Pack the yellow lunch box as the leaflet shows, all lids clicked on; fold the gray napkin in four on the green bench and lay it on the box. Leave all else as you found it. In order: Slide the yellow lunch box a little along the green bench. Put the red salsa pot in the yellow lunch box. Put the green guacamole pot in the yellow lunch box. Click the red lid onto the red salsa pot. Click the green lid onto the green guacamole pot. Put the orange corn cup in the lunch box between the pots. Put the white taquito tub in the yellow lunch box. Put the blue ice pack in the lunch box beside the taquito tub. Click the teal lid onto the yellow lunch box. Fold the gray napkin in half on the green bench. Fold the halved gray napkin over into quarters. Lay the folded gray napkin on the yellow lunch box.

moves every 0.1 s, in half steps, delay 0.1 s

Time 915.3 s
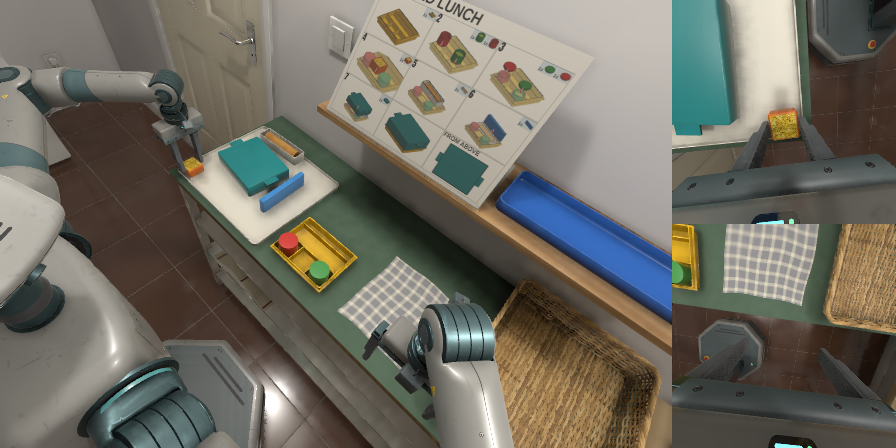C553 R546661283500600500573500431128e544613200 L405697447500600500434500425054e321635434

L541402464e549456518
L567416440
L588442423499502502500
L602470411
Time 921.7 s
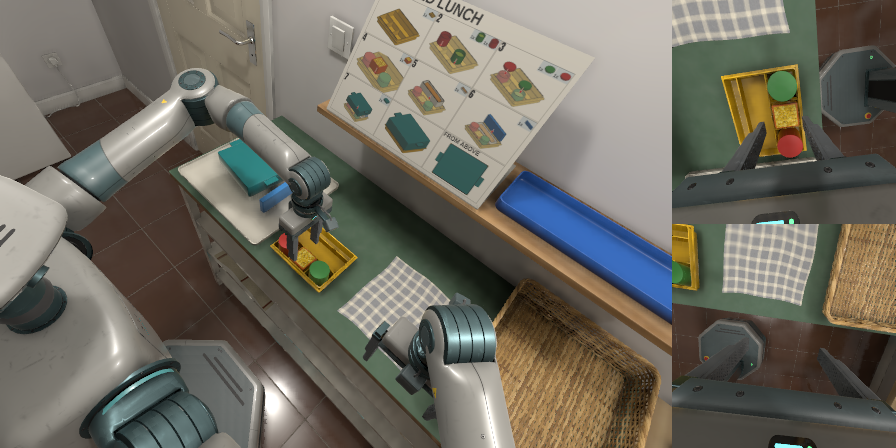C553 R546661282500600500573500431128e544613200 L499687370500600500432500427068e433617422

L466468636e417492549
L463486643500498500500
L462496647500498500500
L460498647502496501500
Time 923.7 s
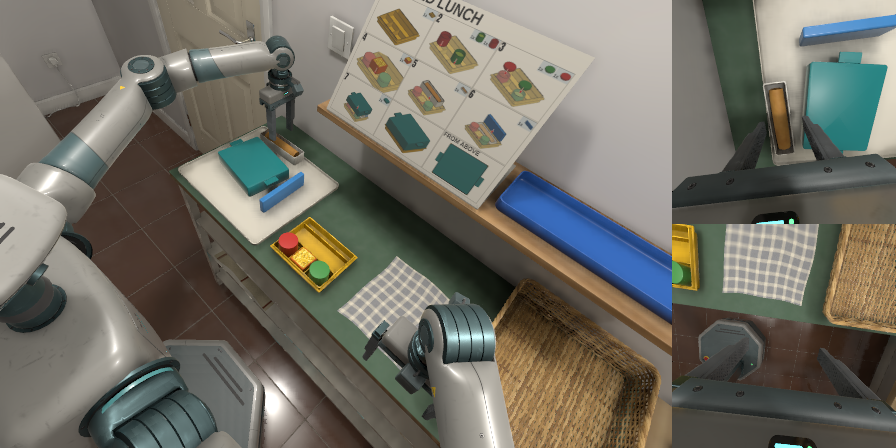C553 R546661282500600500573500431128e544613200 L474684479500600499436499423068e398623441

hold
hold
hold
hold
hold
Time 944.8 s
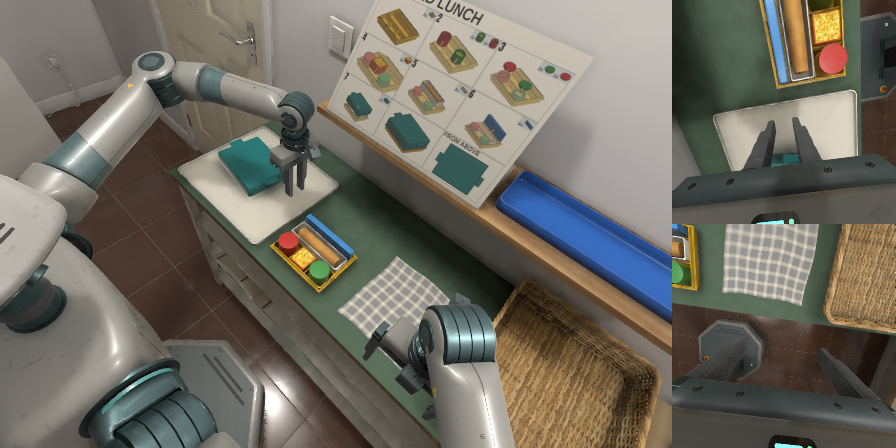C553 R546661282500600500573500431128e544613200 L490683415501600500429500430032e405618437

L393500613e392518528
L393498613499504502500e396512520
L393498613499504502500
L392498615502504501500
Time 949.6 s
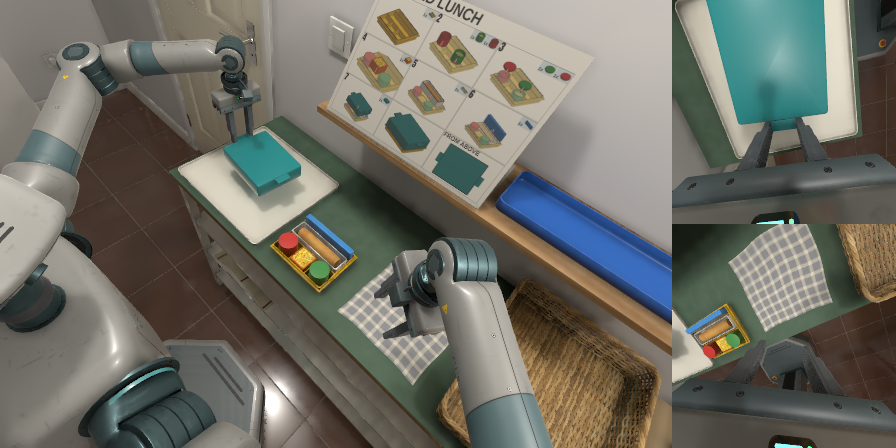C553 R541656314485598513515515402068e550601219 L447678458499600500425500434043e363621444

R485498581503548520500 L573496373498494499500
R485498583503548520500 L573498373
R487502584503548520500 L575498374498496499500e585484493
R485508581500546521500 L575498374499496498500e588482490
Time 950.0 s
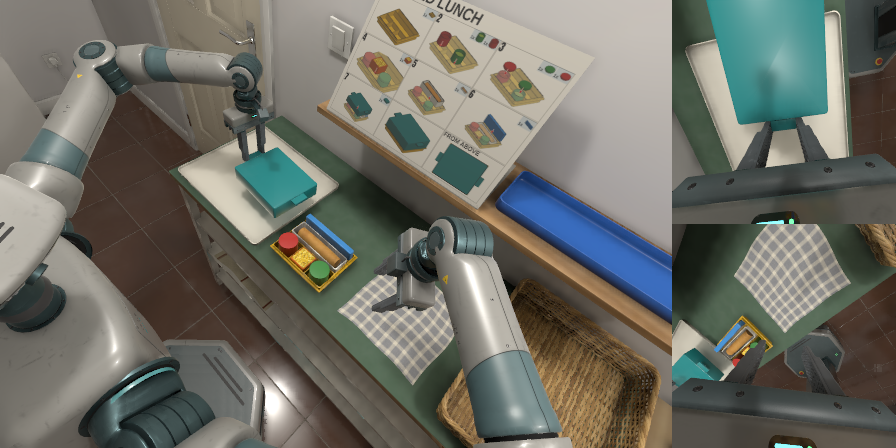C553 R539656327479596519488516402068e551596228 L458678439499600500427500431043e373619443

R486516577500546521500 L575498376499494498500e594480485
R486530571500546523500 L573498375e597482482
R488542563500546523500 L573498375498496499500e602484477
R490556551498546522500e522532533 L573498375498496499500e606484472
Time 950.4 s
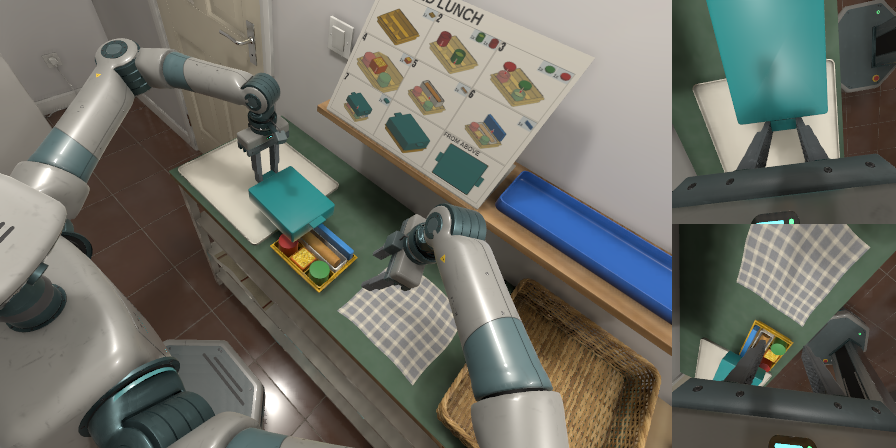C553 R537659340473593524462513409068e552594237 L471678419500600501429500429043e387615441

R491564539497544524500e525546522 L572500377498496499500e607486468
R491570524497544524500 L565504389498496499500
R494570515496540522500 L553508407
R494560507498530516500 L538512434499498498500
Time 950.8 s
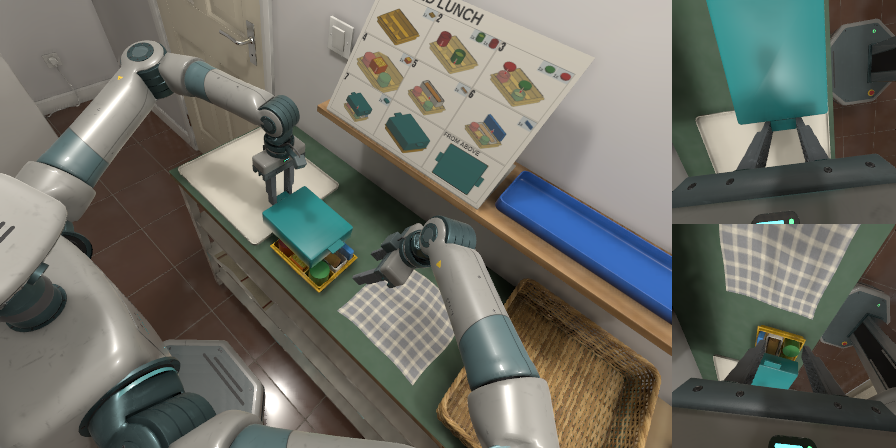C553 R536669346468590530439504421068e555599241 L482678400499600500431500428043e404612436

R495546503 L523514457
R496528501 L510512478
hold
hold
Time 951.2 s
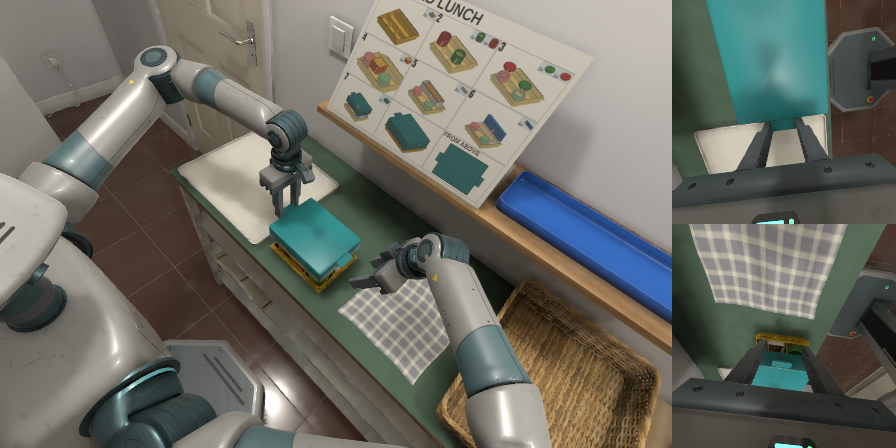C553 R536677346466588532431500427068e557604240 L486681393500600500431500427043e411613434

R498500499
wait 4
R496496501 L496496501
R494496500
hold
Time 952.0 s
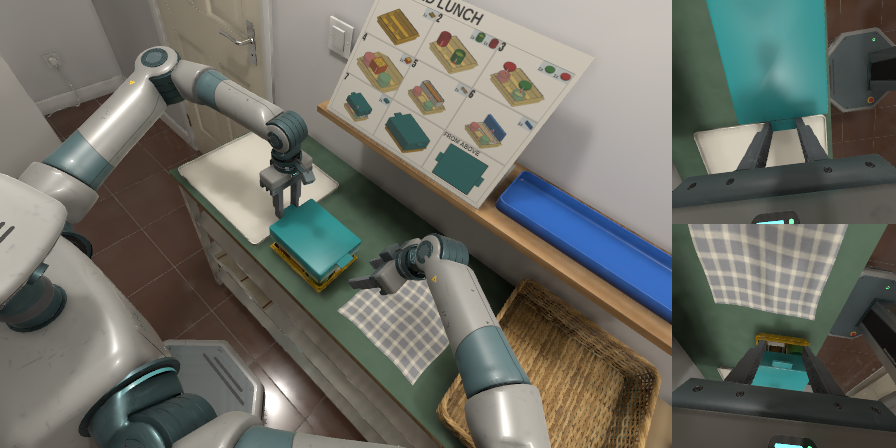C553 R536677346466588532431500427068e557604240 L486681393500600500431500427043e411613434

hold
hold
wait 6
R486510513 L498500499
R473522523 L501504498
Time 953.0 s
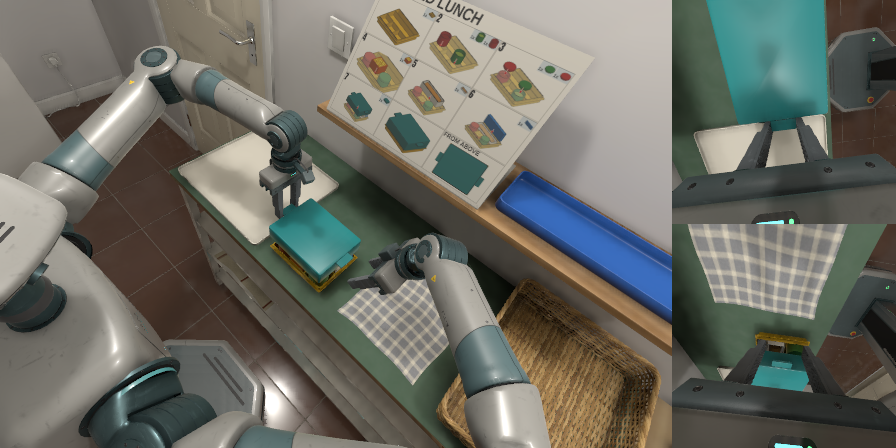C553 R536677347466588532431500427068e557604240 L486681393500600500431500427043e411613434

R461538535e504498551 L501516498
R458546538 L501528498
R464550533e509518548 L498538499
R473550523e514534537 L498542499
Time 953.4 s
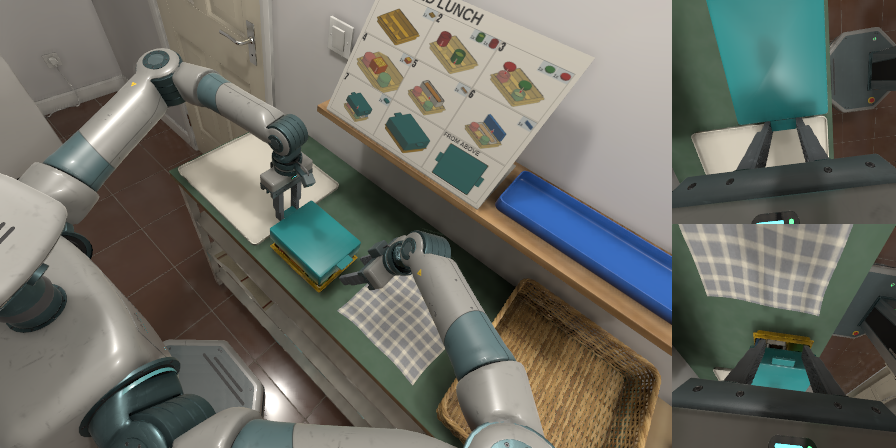C553 R531683352466588532432500427068e557604246 L487684393500600500431500427043e412615434

R482542513e514536525 L498540499
R490532507 L499534498
R493524504 L498526499
R496518501 L496520499
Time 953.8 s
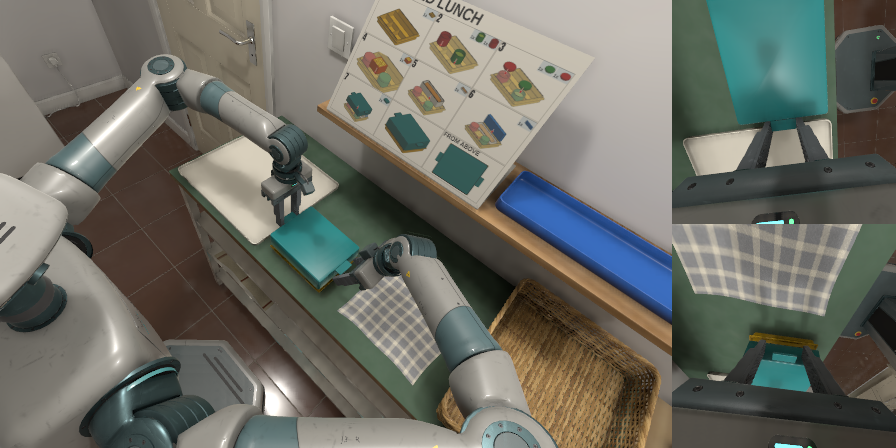C553 R528690354466588532431500427068e559608250 L487690393500600500431500427043e412618435

L496512499
hold
hold
hold
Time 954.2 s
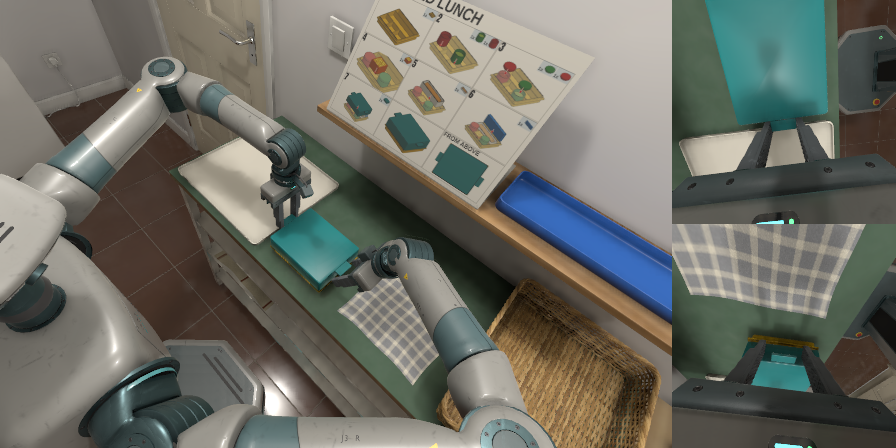C553 R528692354466588532431500427068e560609251 L486692393500600500432500427043e412620435

hold
hold
hold
R498498501500498500460
R498498501500498500460
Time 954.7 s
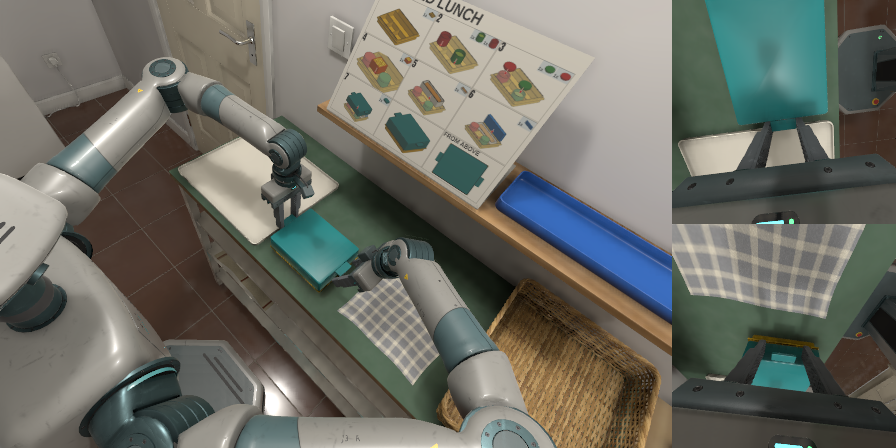C553 R528692354466588532431500427068e560609251 L486692393500600500432500427043e412620435

R496498501500500500460
R498498499500500500460
R498498499500500500490
R498498499500500500490
R498498501500500500490
R498502501 L498504499
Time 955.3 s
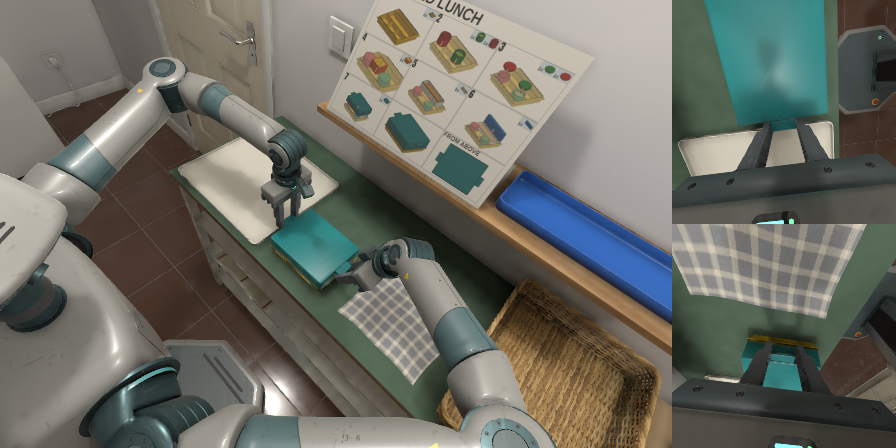C553 R528692354465588532432500427043e560610251 L486692393500600500432500427043e413620435

R495508503 L498510499
R495514503 L498516499
R493520504 L498522499
L498522499
R493516504 L498522499
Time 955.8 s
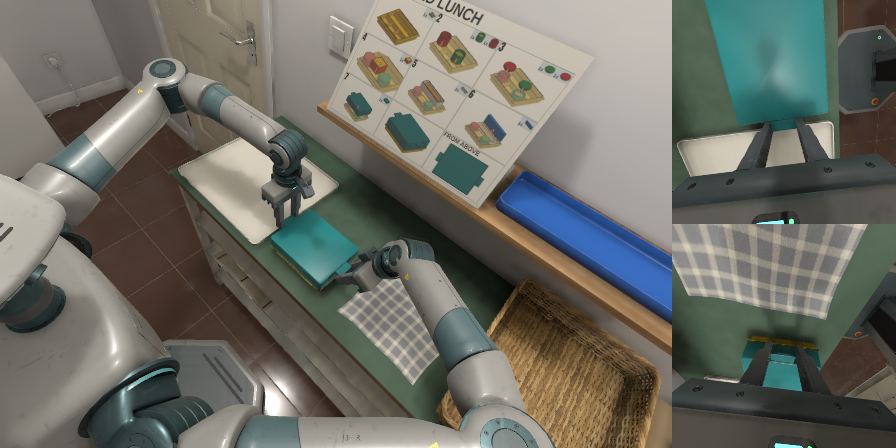C553 R528693354465588532432499427043e560610251 L487693393500600500432500427043e413621435

hold
hold
R495508503 L499512498
R496498501 L499504498e503494497
R498490499 L499494498e503492497
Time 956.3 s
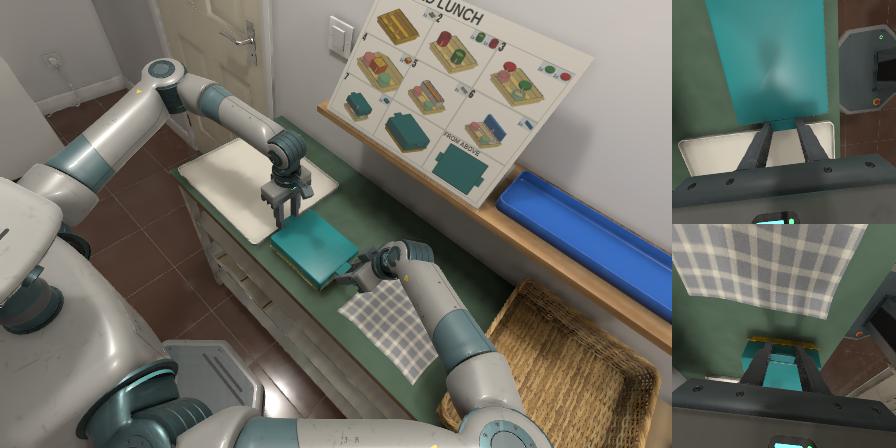C553 R528693354465588533432500427043e560611251 L487693393500600500432500427043e413621435

R498480499 L498484499e501486496
R498470499 L498474499
R496462499 L496466499
R494468498 L495470496
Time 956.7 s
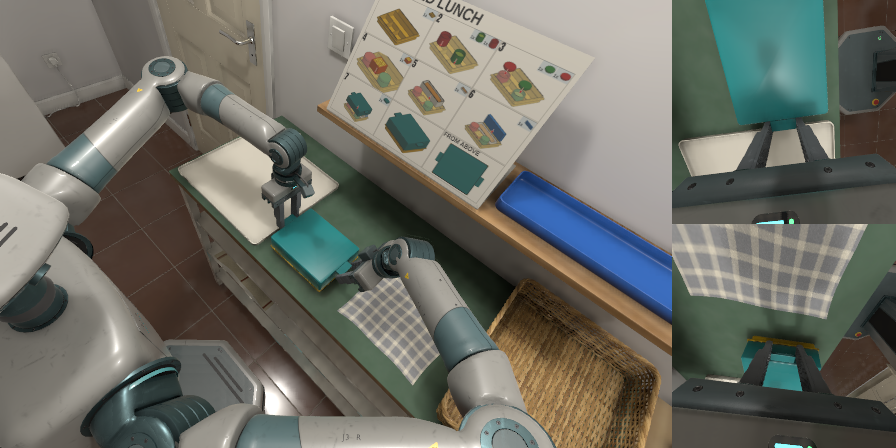C553 R528692355466588532432499427043e560610251 L487692393500600499432500427043e412619435

R496478499
hold
hold
hold
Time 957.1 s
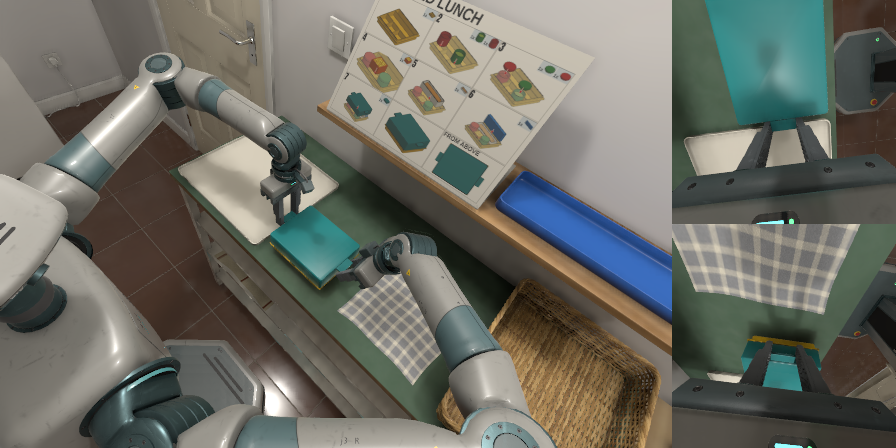C553 R528688354466589531432500427043e559608251 L487688393501600499432500427043e412617435

hold
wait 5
R496504499 L496506499
R496512499e502506507 L496514499
R496518499e502506507 L498518499
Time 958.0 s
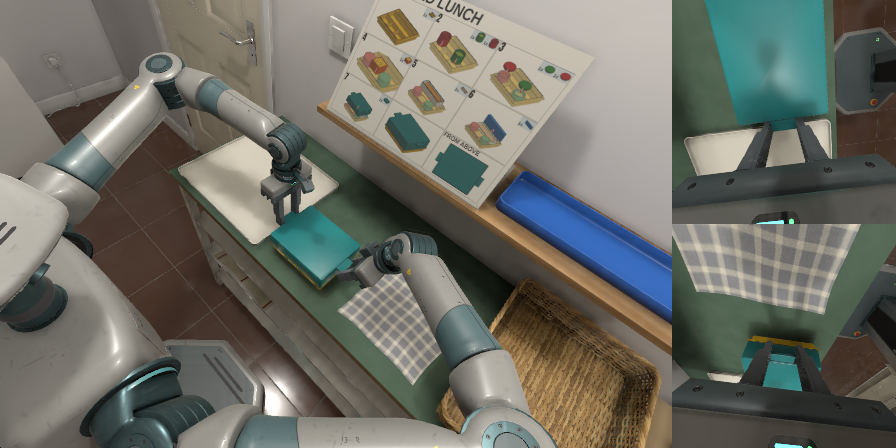C553 R528688354466589531432500427043e559608251 L487689393501600499432500427043e412617435

R496518501 L498518499
R496514501 L498516499
R496510499 L496512499
hold
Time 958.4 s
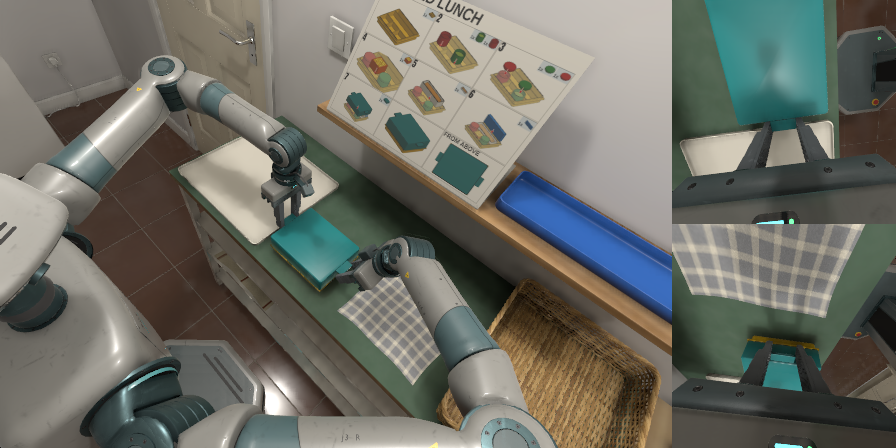C553 R528692354466588532432500427043e560609251 L487692393501600499432500427043e412619435

L496502499
hold
hold
R496500501500500500523 L498500499499502502523
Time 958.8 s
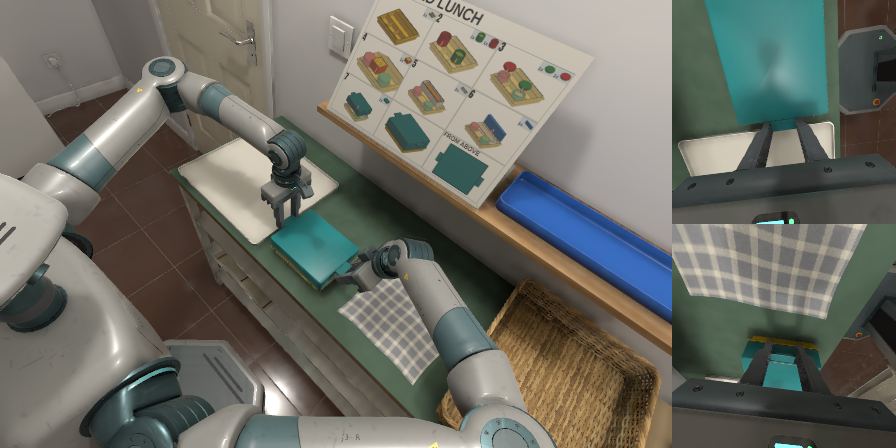C553 R528693354466588532432500427043e560609251 L487693393501600500432500427043e412620435

hold
hold
R498500499 L498498499500500500500
hold
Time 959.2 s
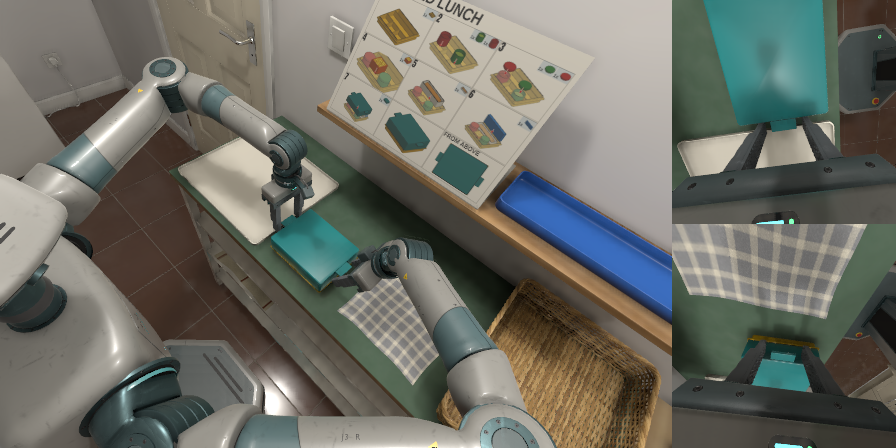C553 R528693354466588532432500427066e560609251 L487693393500600500431500428066e413620435

hold
R498492499 L496492499
R498472499 L496472499
R503450497 L503452497
R523440484499500498500 L528444481499500498500
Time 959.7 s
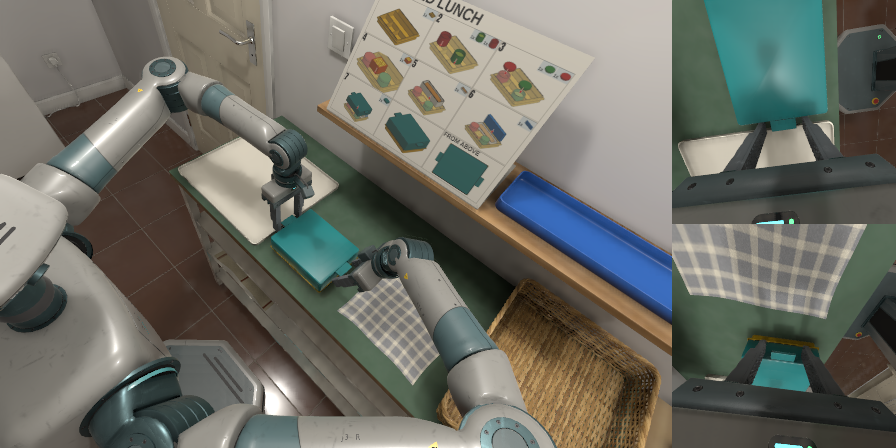C553 R528692354466588532432500427066e560609251 L487692393500600500431500427066e413619435

R549444466495500495500 L559450461495500495500
R576456451493500494500e494490461 L592460441493502494500e579486456
R594470439492502491500 L613472426492502491500e594494446
R603480436490502491500 L625482419490502491500e603502438
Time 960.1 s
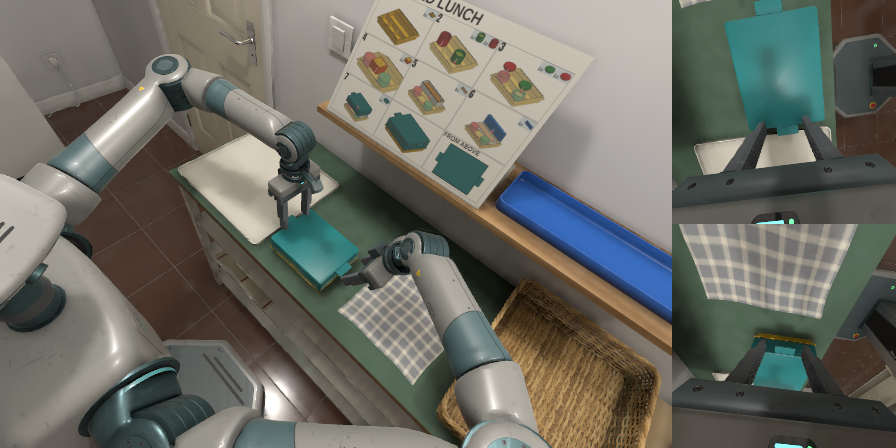C553 R532684352467589531432500427066e559607246 L492685390501600498431500427066e419616431

R606490433491502489500 L628490416491502489500e605512432
R606496433489502488500 L630494416491502489500e604520428
R606500433489502488500e502524470 L630498416491502487500e600522425
R607504431489502488500e506532473 L630502416491500487500e598524418
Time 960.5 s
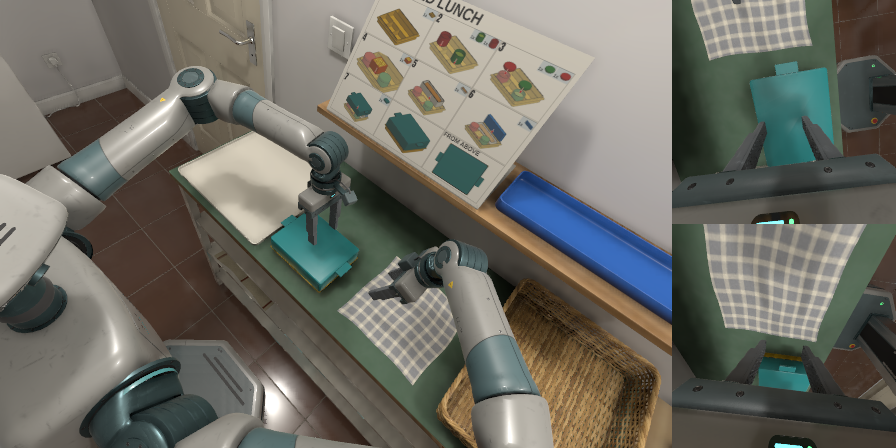C553 R551681340472592527431500428066e558608238 L514682376506600493430499428066e435616420

R607508431489502488500 L630508416491500487500e595530413
R609510431491502489500 L630510416491500487500e593532406
R606510434491502489500 L627508418491502487500e589534400
R594508439490502491500 L614506426491502489500e578526402
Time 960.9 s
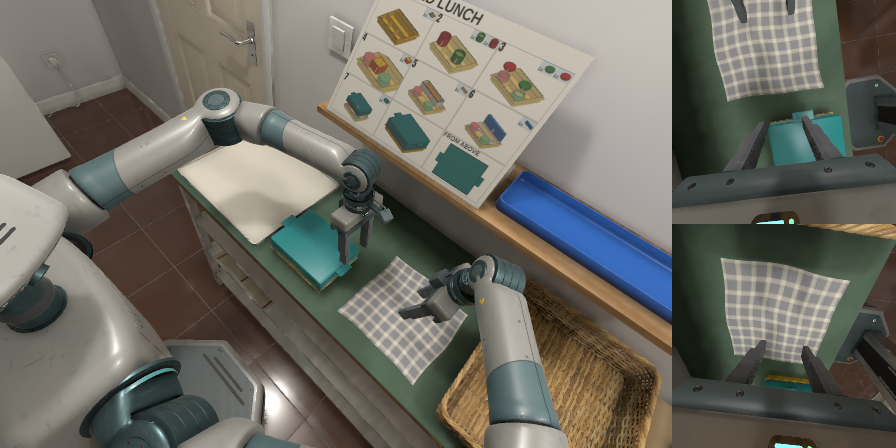C553 R569682329478595522430500429066e558612233 L535683362511599488430499429066e450620407

R579506450492502491500 L595504437493502490500
R552502465493502494500 L563502460
R526498480 L533500478
hold
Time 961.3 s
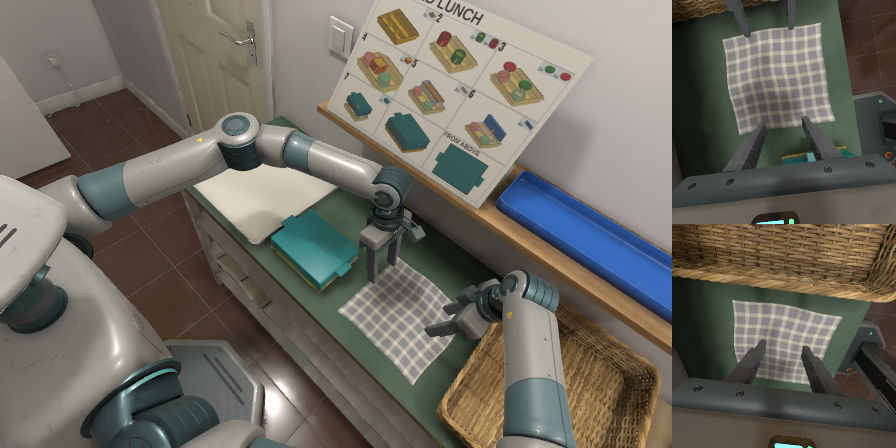C553 R583684321482597518429500429066e558614232 L552684351515597483429499430066e461623393

hold
hold
hold
R501520496501500498480 L497520495500498500480
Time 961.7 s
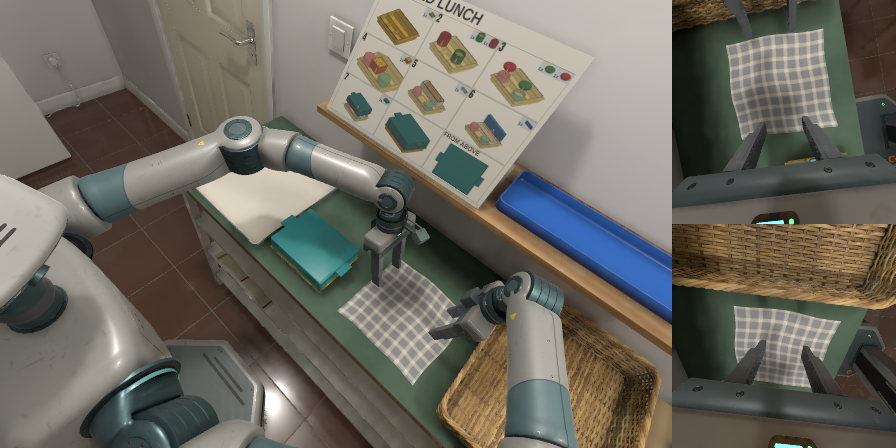C553 R584684320482597517429500430066e558614232 L553684351517597483429500430066e462624391

R504542493501498498500 L498542493
R505566491 L498564491498496499500
R507574491 L500574492
R504574493500498500500 L498574493
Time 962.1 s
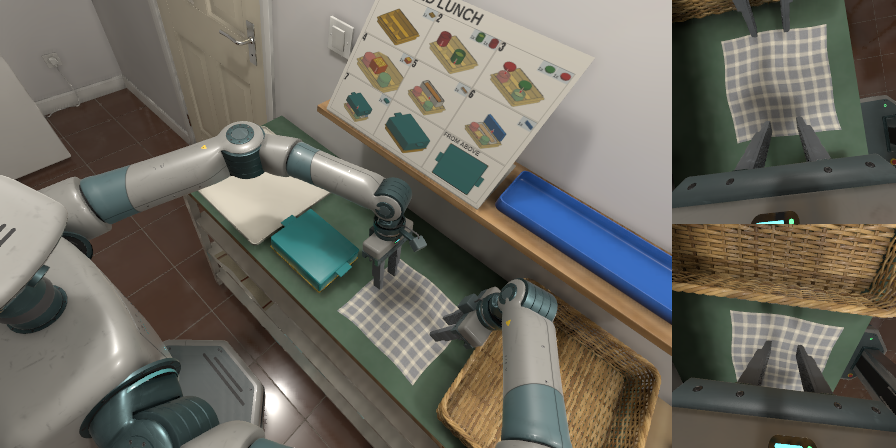C553 R585691319483597517430500429046e559616231 L554691350517597483430500429046e462627392

R502564494e509538505 L497566495
R499550498e507532504 L497552497
R496538499e507526506 L496538499
R496528499 L496526499
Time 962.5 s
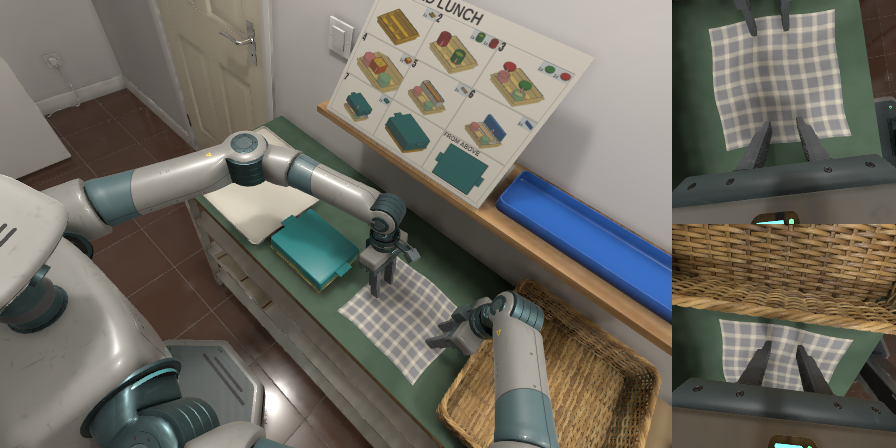C553 R585701318483597517430500428046e560621231 L554701349517597483430499428046e463634392

R498518499 L498518501
R498510499 L498510501
hold
hold
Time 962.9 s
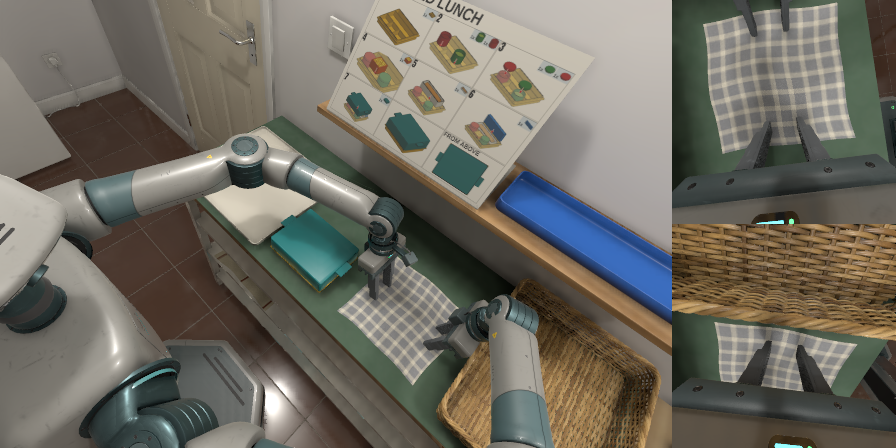C553 R585704318483597517430500428046e560623231 L554704349517597483430500428046e463636393

R498502499498500499497 L498504501500500500497
hold
R498502499500500500497 L496502499500500500497
R496502499500500500497
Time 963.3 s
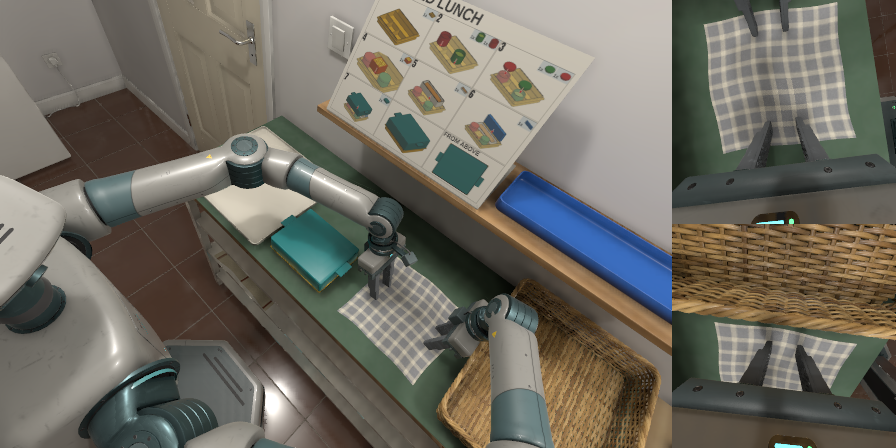C553 R586704318483597517430500428043e560623232 L554704349518597483430500428041e463636393

R496502499500500500497 L498502499500500500497
R496502499500500500497
R498502499500500500497 L498502501500500500497
R498502499500500500497
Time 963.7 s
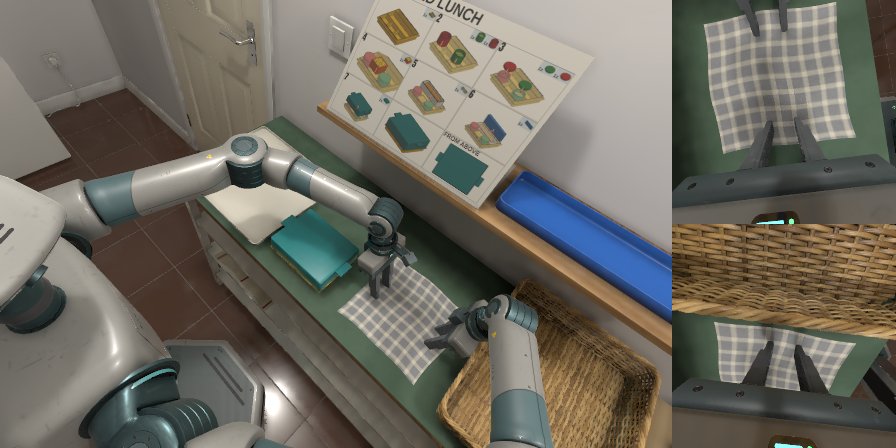C553 R585704318483597517430500428038e560623231 L554704349518597483430500428036e463636393

R498502499500500500497 L498502499500500500497
R498502499500500500497
R498502499500500500497 L498502499500500500497
R498502499500500500497
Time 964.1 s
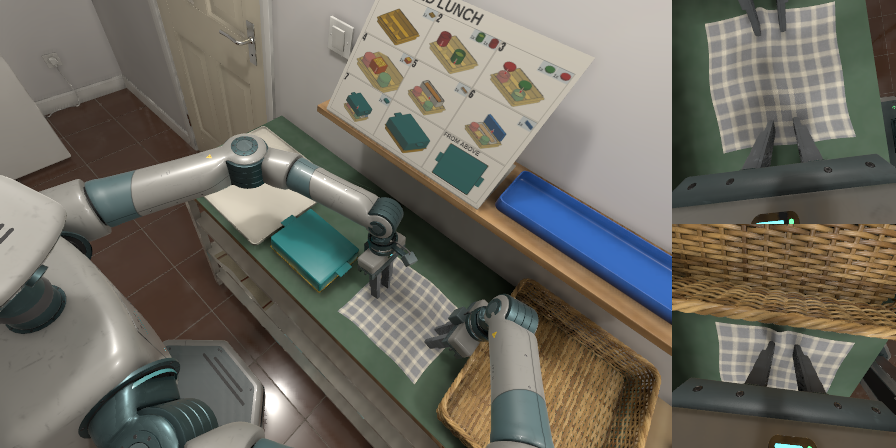C553 R585704318483597517430500428033e560623231 L554704349518597483430500428031e463636393

R498502499500500500497 L496502499500500500497
R498502499500500500497
R498502499500500500497 L496502499500500500497
R498502499500500500497
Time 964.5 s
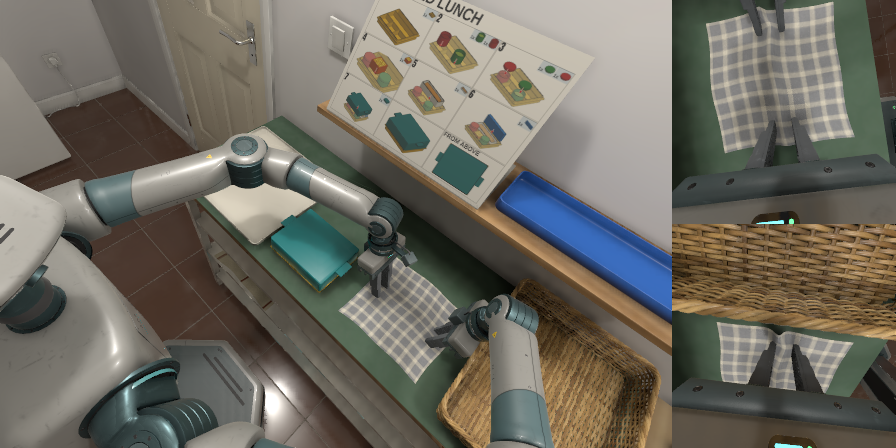C553 R585704318483597517430500428028e560623231 L554704349518597483430500428026e463636393

R498502499500500500497 L498502501500500500497
R498502499501500498497
R498502499501500498497 L498502501500500500497
R498502499500500500497
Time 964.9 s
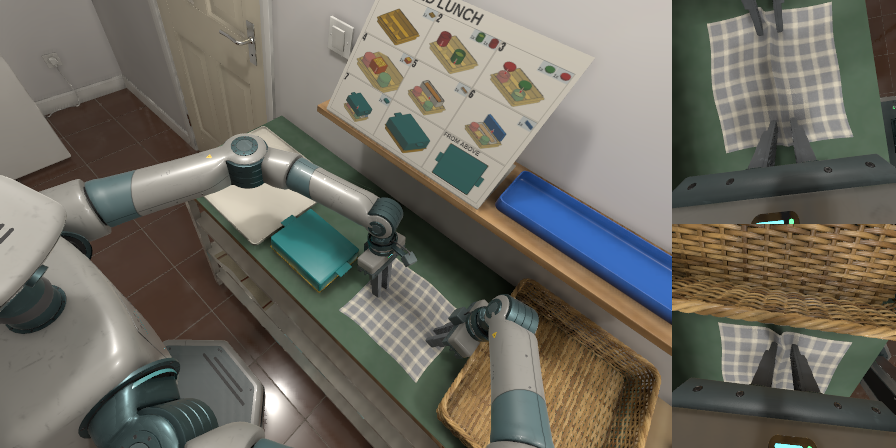C553 R585704318483597517430500428023e560623231 L554704349518597483430500428021e463636393

R498502499500500500497 L498504499500498500497
R498502501500500500497
R498502501500500500497 L498502499500500500497
R498502499500500500497
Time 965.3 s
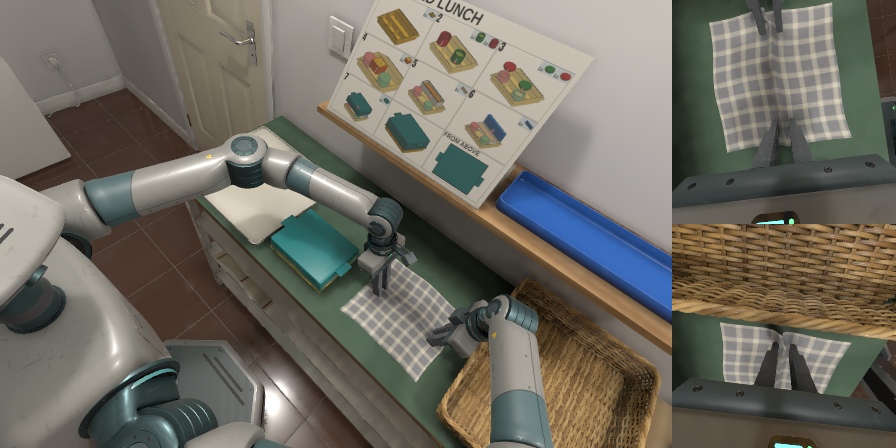C553 R585704318483597517430500428018e560623231 L554704349518597483431500428016e463636393

R498502499500500500497 L498502499500500500497
R498502499500500500497
R498502499500500500497 L498502499500500500497
R498502499500500500497
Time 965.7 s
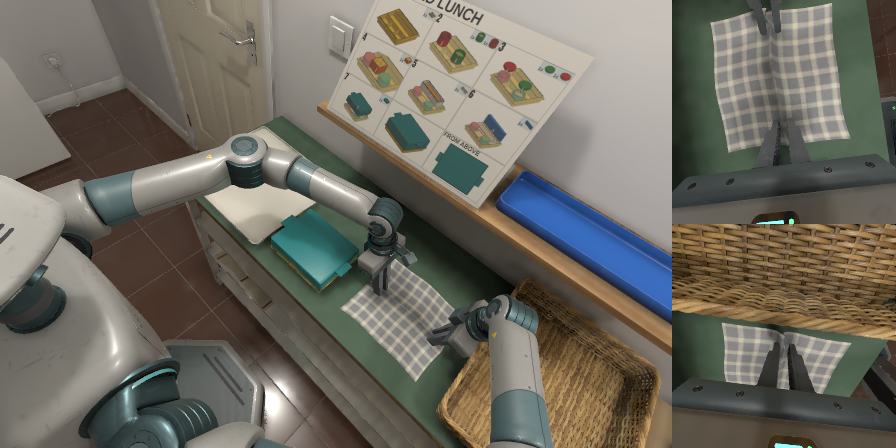C553 R585704318483597517430500428014e560623231 L554704349518597483431500428011e463636393

R498502499500500500497 L496502499500500500497
R498502499500500500497
L496502501500500500497
R498502499498500499497
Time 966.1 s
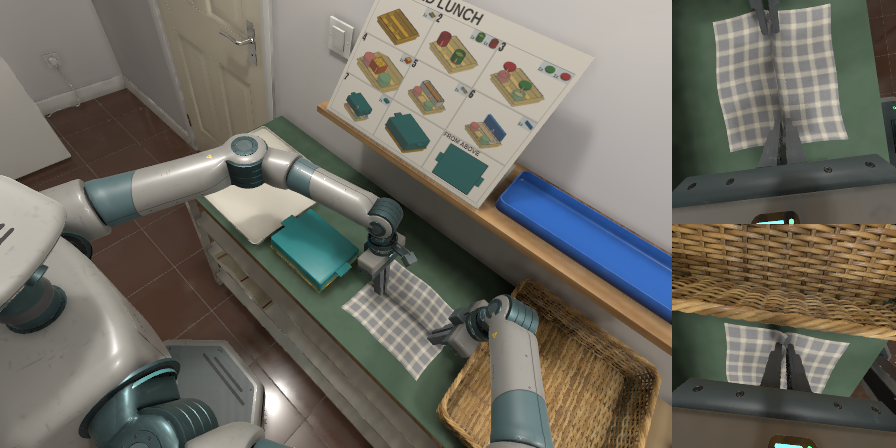C553 R585704318483597517430500428009e560623231 L554704349518597483431500428002e463636393

hold
R498502499498500499497
hold
R498490499 L498492499e505490491
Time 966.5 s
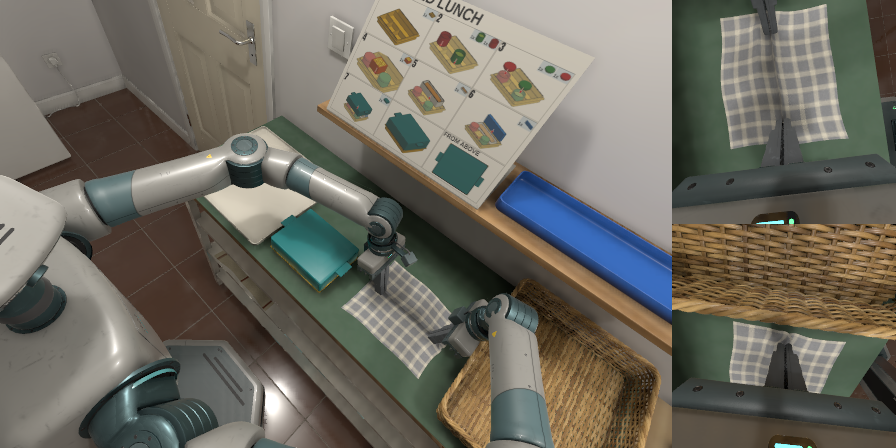C553 R585704318483597516431500428002e560623232 L554704349518597483430500428002e463636393

R498474499 L496476501
R498446501 L498446501
R495416503e496472501 L495416503
R494398507e494460507 L491398508
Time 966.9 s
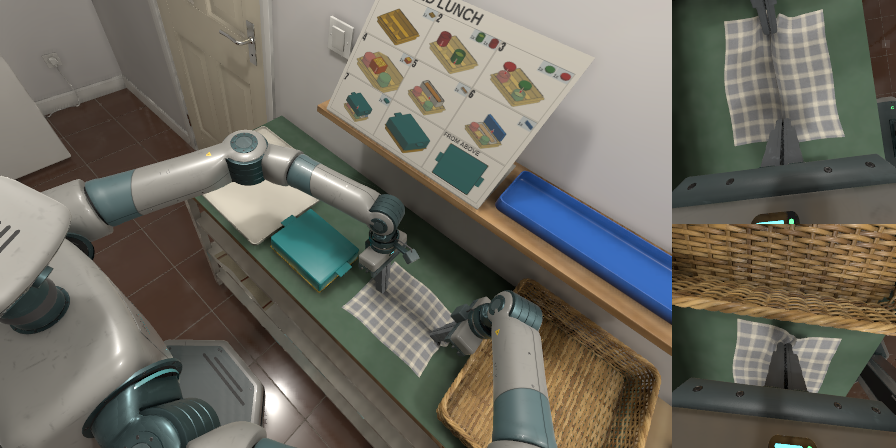C553 R586700318483597516431500428002e560623231 L554700349518597483430500428002e462633393

R492388512e494456513 L490390512500498500500
R491390524500498500500e495454526 L489392524
R488396534 L485396531
R477432523 L474432520500498500500
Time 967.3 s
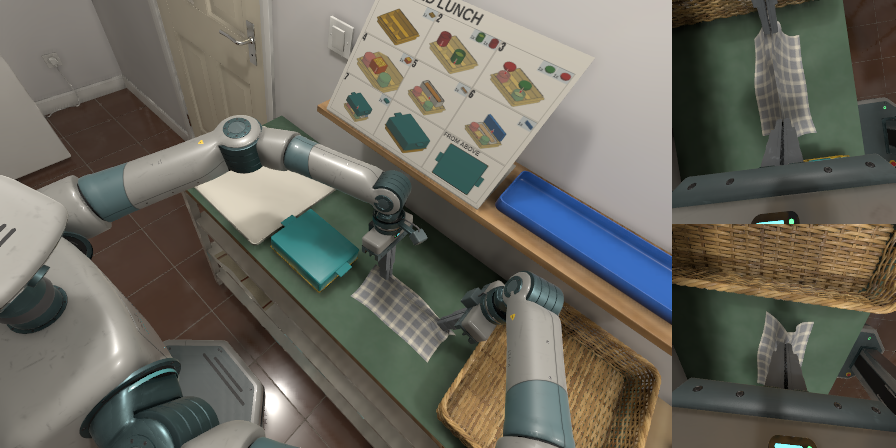C553 R585683321483597517431500428002e559616232 L553683351518597483431500428002e461624393

R463476498 L460476495
R447516466 L445514466
R439536443 L437536445
R434550433 L433550435e487518525
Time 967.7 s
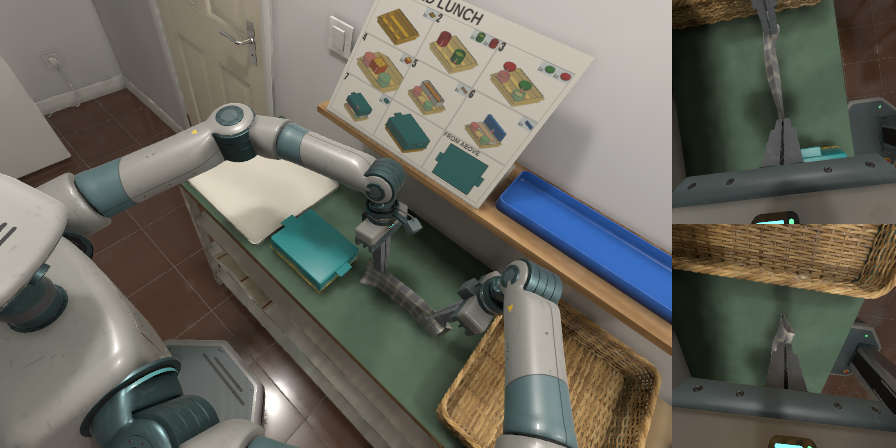C553 R579679320483597516431500428002e558614232 L547679350519597483432500427002e458620397

R434558433500498500500 L434560433e490522520
R439570437 L438570439e496526513
R444578442 L444578442e500530508
R450580448 L450580448
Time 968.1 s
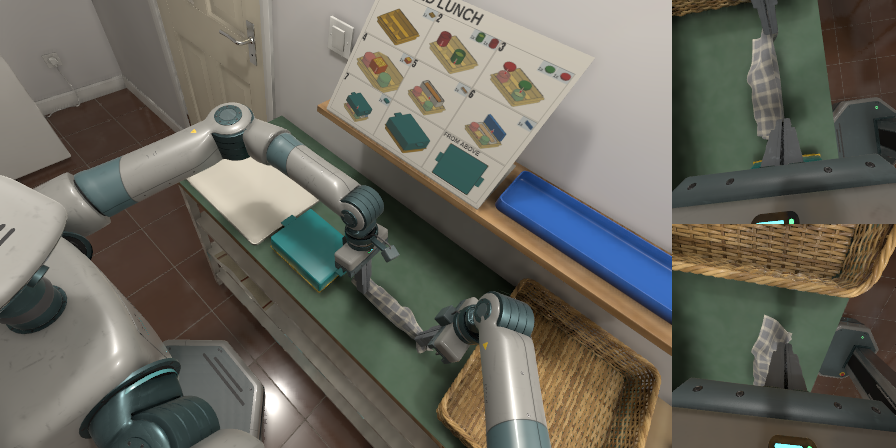C553 R571687311483597517431501427002e556620219 L538687341519597484432501427002e456622401

R456576456 L455576454
R466562465 L464562465
R476546476 L474544476
R483526485 L483526485
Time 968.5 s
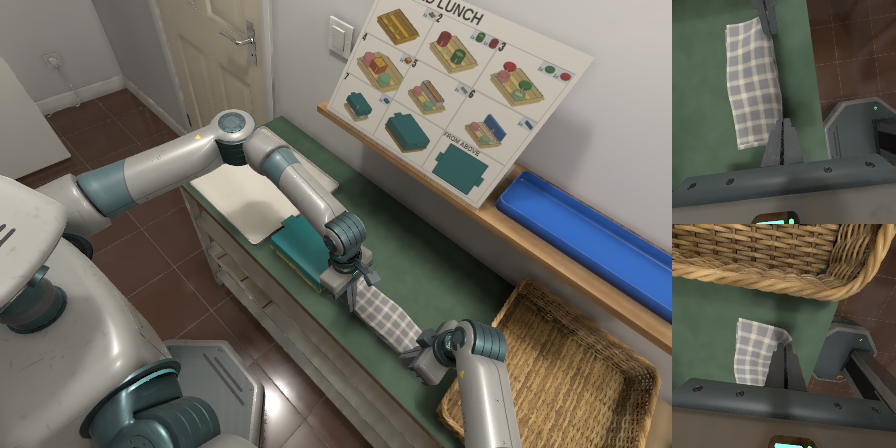C553 R563701303483597517432500427002e554627211 L531701334518597484432501427002e456627402

L490512493
hold
hold
hold
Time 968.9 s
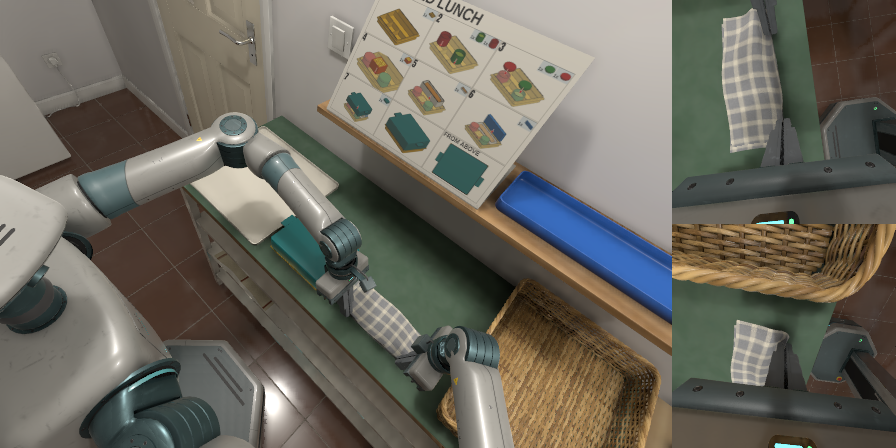C553 R562703302483597516432500427002e553629209 L530703332518597483432500427002e456629402

R498498499500500500526 L496498499500500500526
hold
L498498499
hold
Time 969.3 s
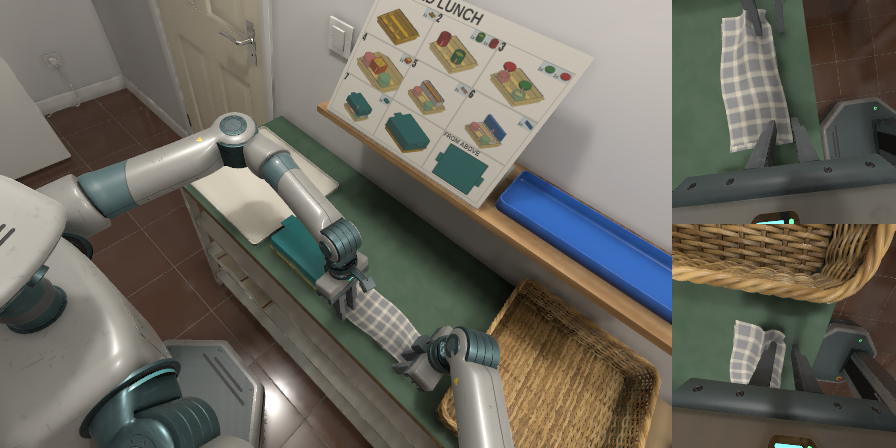C553 R562703302482597516432500427028e553629209 L530703332518597483432500427028e456629402

R496498499 L498498499
R485498487 L485498487
R470496473e486508469 L469496470
R463486462e480512459 L460480459
R461472462e479506459 L460460459
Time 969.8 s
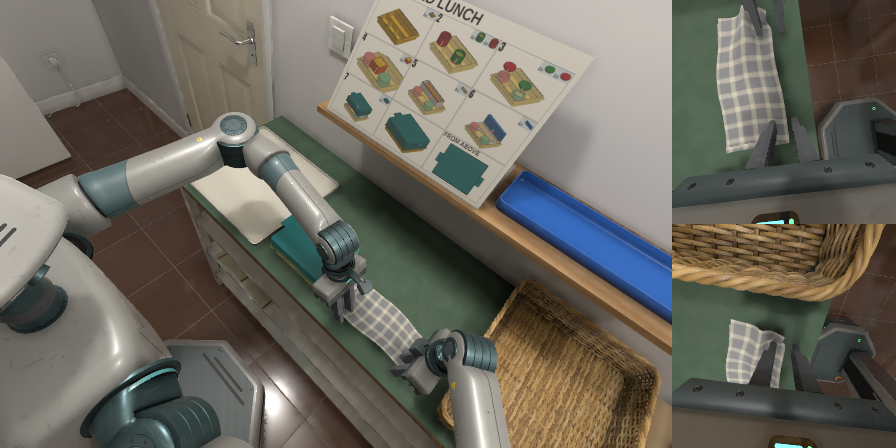C553 R560703300483597516432500427028e552629207 L527703330518597483432500427028e456629402

R469456470501494498500e485504473 L466424474
R478446481499484498500e493496488 L471392492
R488452490499472496500e501488504 L467370514
R495464496500462494500 L453370532499500502500
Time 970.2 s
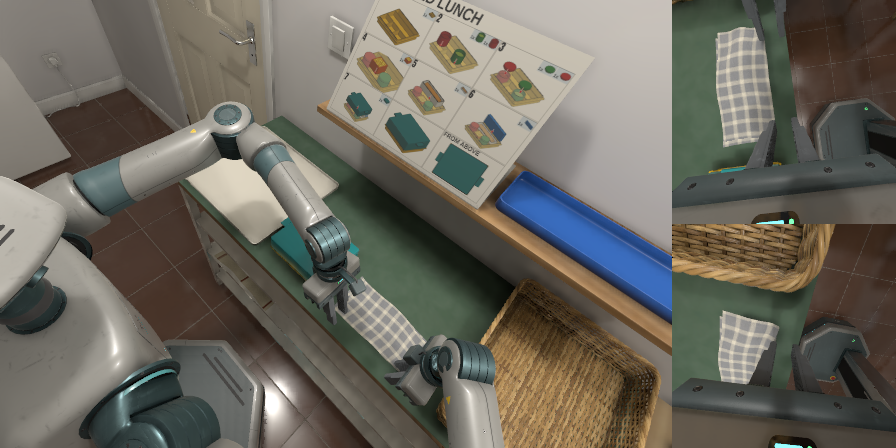C553 R556697295483597516435501424028e549630201 L522691326519597483432501427028e455622402

R500478500500456492500 L424400547
R503486503500452492500 L396436558e422460569
R507488506500452492500 L373470560e408472582
R509488507500452492500 L361486558e404486583
